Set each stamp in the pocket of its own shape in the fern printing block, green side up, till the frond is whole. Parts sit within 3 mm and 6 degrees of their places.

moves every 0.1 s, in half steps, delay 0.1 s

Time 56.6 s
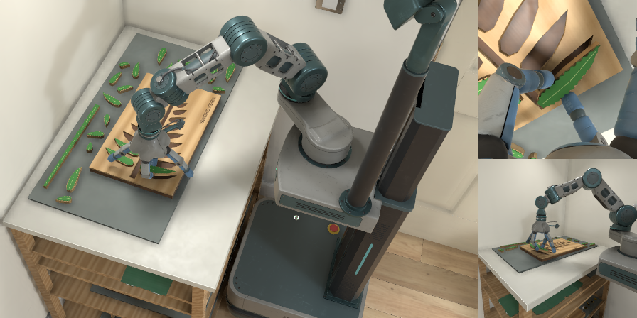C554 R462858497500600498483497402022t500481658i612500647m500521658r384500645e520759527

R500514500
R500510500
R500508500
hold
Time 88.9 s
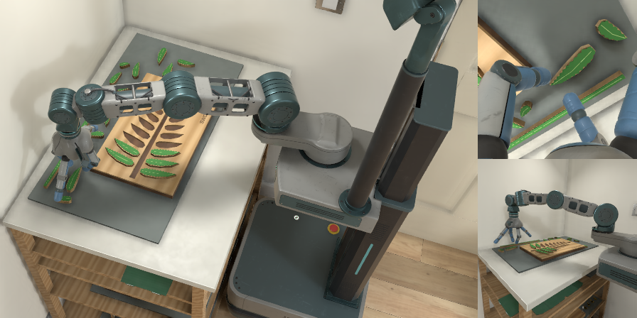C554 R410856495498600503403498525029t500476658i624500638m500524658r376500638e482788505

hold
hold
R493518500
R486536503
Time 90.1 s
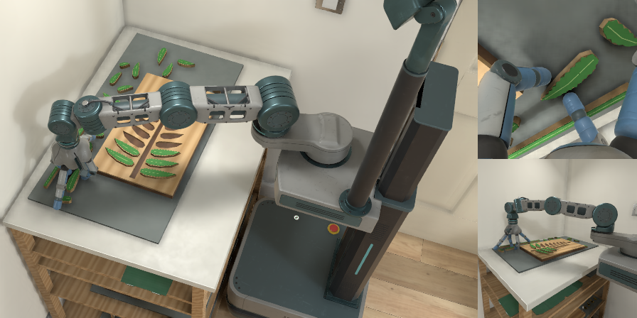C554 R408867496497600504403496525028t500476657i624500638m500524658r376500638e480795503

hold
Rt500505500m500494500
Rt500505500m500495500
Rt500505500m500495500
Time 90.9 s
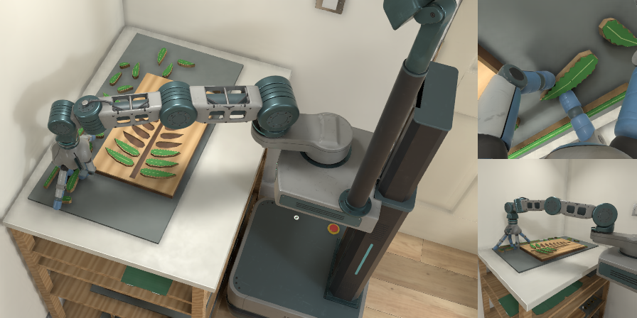C554 R407867496497600504403496525014t500483657i623500639m500516657r378500639e480795503

R500492500i493500506r506500505
R500480500i493500505r507500505
R500466500i496500503r507500505
R502458501i497500502r507500505
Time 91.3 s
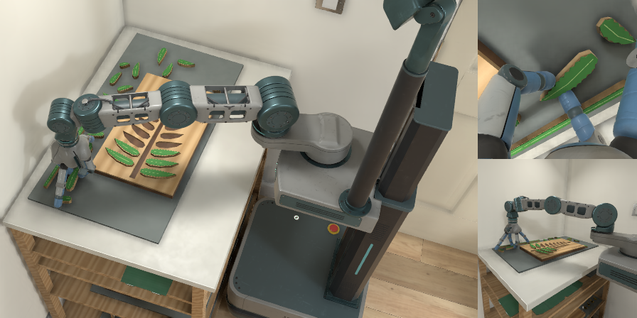C554 R407864496497600504403496525014t500484657i615500646m500516657r386500646e480795503

R500456500i495500503r506500504
R502464501
R501478498i495500503
Ri496500502r502500501
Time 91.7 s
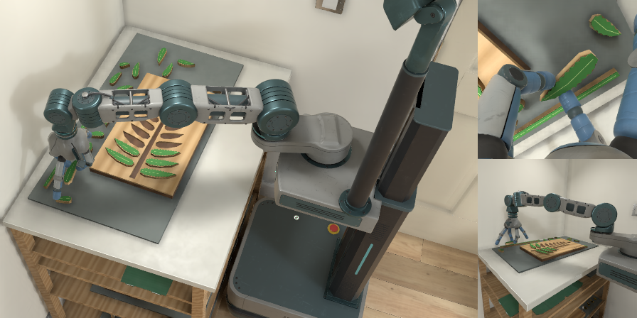C554 R407856496497600503403496525014t500484657i610500649m500516657r392500650e481792501

R502500501
hold
R501498503500498500500
R511496513500486500500
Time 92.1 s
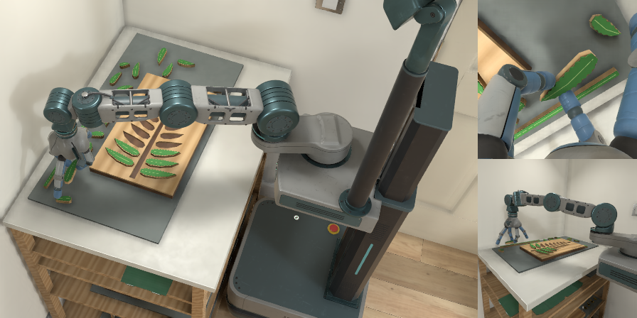C554 R407856496497600504403496525014t500484657i606500651m500516657r394500651e481791501

R527492528498472499500
R548490552497456498500e536410576
R563492562495442497500
R571496564495434497500
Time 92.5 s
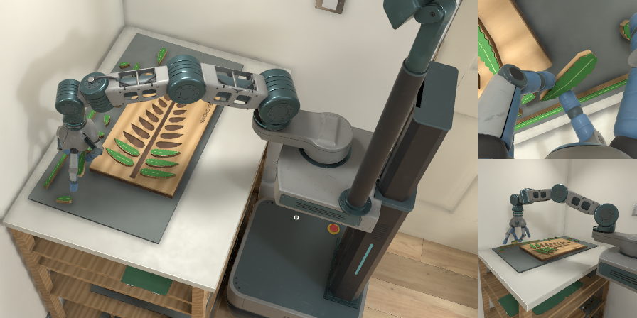C554 R414855503497600502400497500014t500484657i606500651m500516657r394500651e485779510

R570498570495434497500
R569498572494434499500
R567500566494434499500
R566502565494438499500
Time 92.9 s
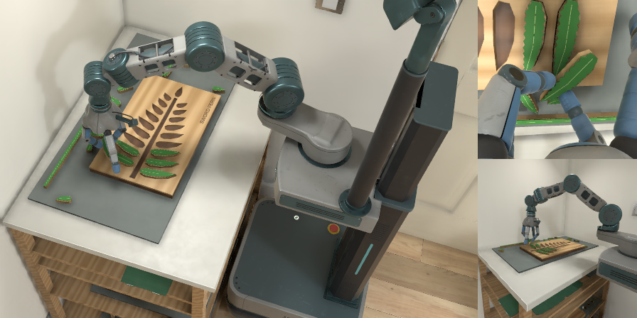C554 R431854519498600497415497448014t500484657i606500651m500516657r394500651e499762529

R560504562496442500500
R548506548496454500500
R532506531498470499500
R514504515498484499500
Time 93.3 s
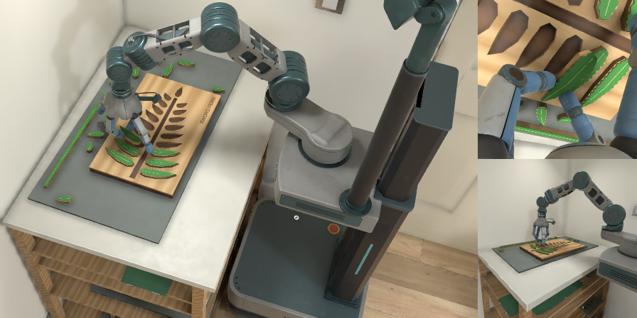C554 R441855529499600494436494423014t500484657i606500651m500516657r394500651e505758537

hold
hold
R500500500
R500502500
R502514501500502500500
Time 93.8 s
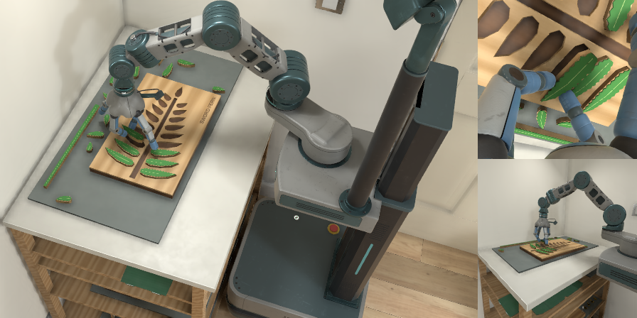C554 R442856530499600493440494421014t500484657i606500651m500516657r394500651e506758539

R502526501499502502500
R502524501
R500514500499500502500
R501508498
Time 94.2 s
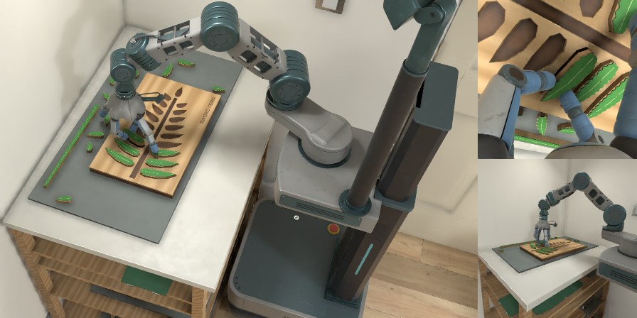C554 R442860530499600493439494421014t500484657i606500651m500516657r394500651e505759539

R501506498
hold
Rt500502499m500495498
Rt500501500m500498499
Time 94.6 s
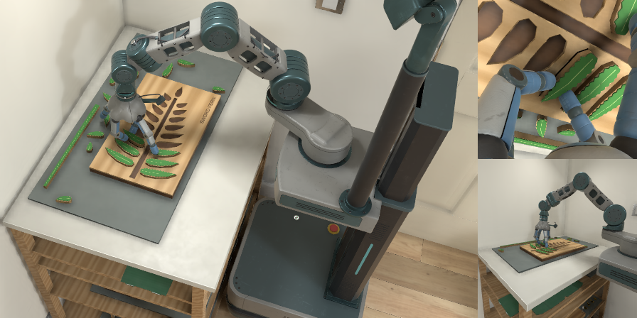C554 R442861530498600493439493421013t500484657i606500651m500516657r394500651e505759539

Rt500499500m500501500
Rt500497500m500502500
hold
hold
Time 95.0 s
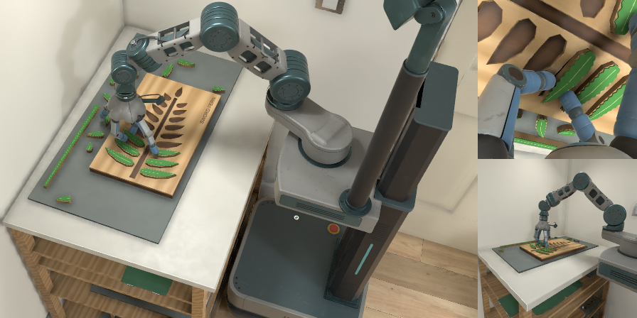C554 R442861530498600493439493421016t500483656i606500651m500518658r394500651e505759539

hold
Rt500498501
hold
Rt500497501
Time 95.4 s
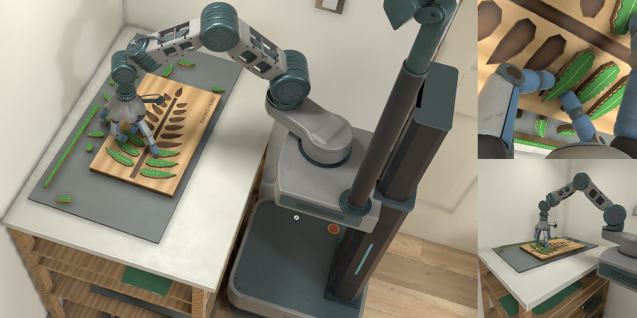C554 R442861530498600493439493421017t500482656i606500651m500518657r394500651e505760539

hold
hold
hold
R499498502t500497502
R499492502
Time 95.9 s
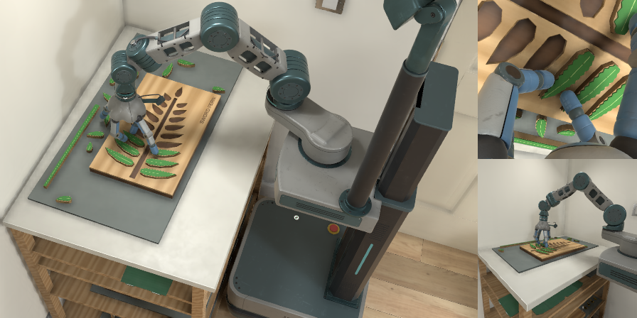C554 R442861530498600493439493421018t500481656i606500651m500518657r394500651e505760539

R500484500
R501480498t500501500i506500497m500501500r494500496
Ri512500492r489500493
R500496500t500501499i513500491m500501500r488500492
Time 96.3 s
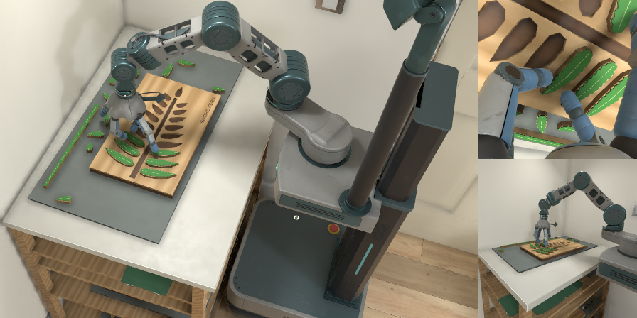C554 R442858530498600492439493421021t500479658i608500650m500519657r393500650e506758539

Ri510500492m500501500r490500492
Ri507500494r492500493
R499498502500502500500t500494500m500506500
R490496505500514496500t500482500i503500498m500518500
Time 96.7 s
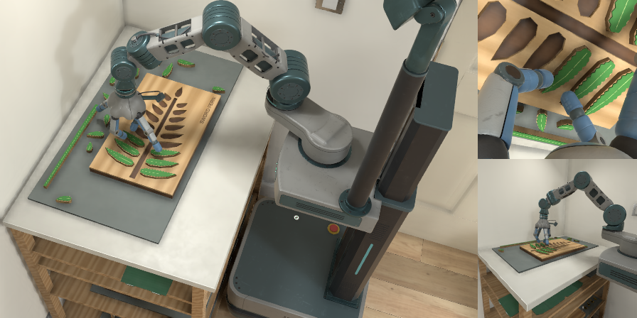C554 R442858530498600492439493421021t500480657i621500641m500520657r380500641e506758539

R479492511502530492500t500477500m500529500r498500499
R469490516505550489500t500467500m500535500
R462490521507564485500t500464500m500538499
R455490524508570484500t500462500m500539500
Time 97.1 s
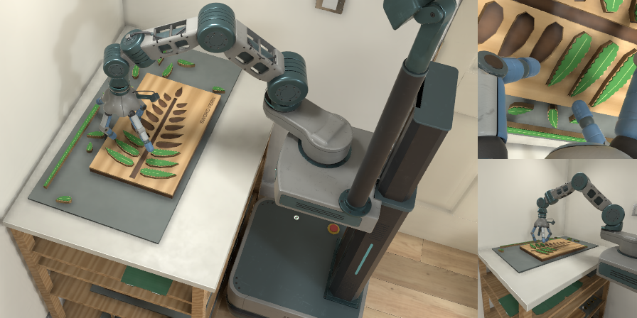C554 R438856532502600494423498436074t500454658i624500638m500547658r376500638e502761538

R453492523509572485500t500467500m500534500
R456492522511570486500m500522499
R459494522511564486500t500491499
R468498518511550490500
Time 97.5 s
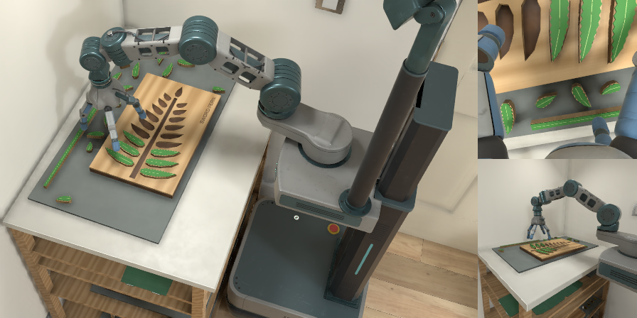C554 R428854538513599497401512489160t500408658i624500638m500591658r376500638e488774535

R479502511509534494500
R491500504504516498500
hold
hold
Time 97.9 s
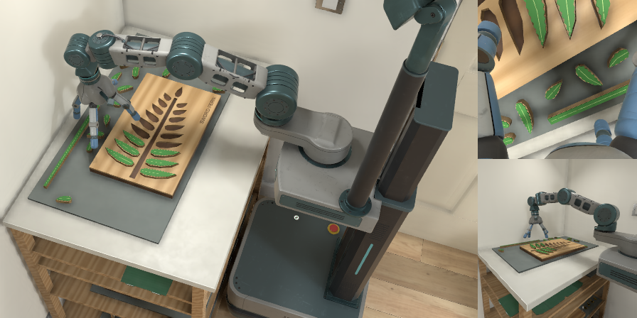C554 R424854540517599498402517511160t500407657i624500638m500592658r376500638e485781533

hold
R499510502
R499524502
R499534502
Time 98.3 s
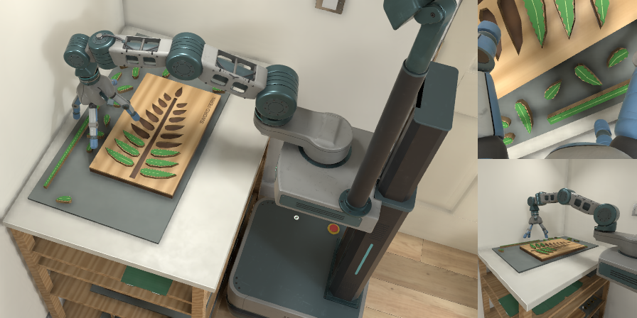C554 R424854540517599498402517511160t500407657i624500638m500592658r376500638e485781533

R500538500
R500534500
R503524499
R505512499
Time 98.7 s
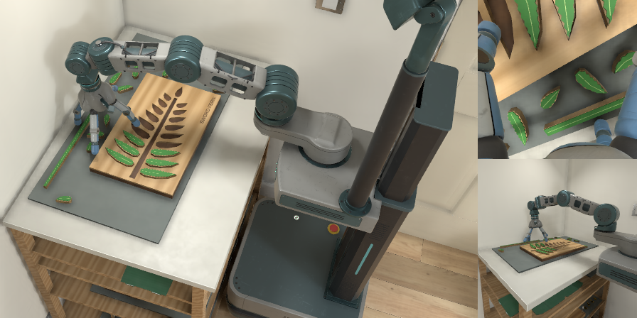C554 R424862540517599498402517510160t500407657i624500638m500592658r376500638e484784533

R511502497
R515500495
R516500493e513480506
R508498498
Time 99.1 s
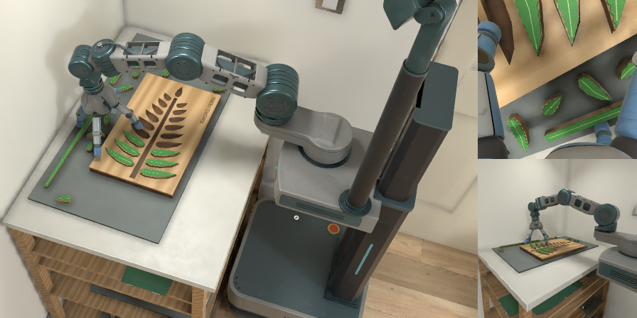C554 R426863539516599498402517511160t500407657i624500638m500593657r376500638e485781533

R501492503
R497484501
R498472499
R500460500
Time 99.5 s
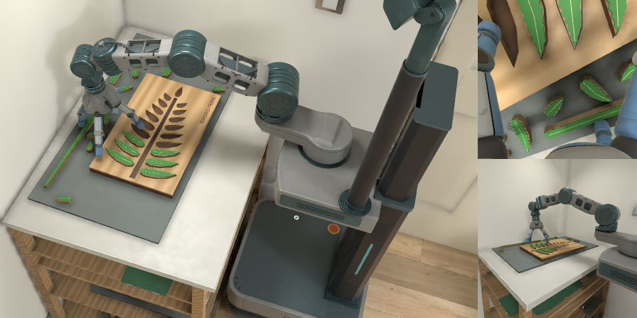C554 R427862539516599498402517511160t500407657i624500638m500593657r376500638e486780534

R501458503500502500500t500506500m500494500
R498470515501506505500t500512500m500488500
R496486533504510509500t500512500m500488500
R496498556502518515500t500511500m500489500
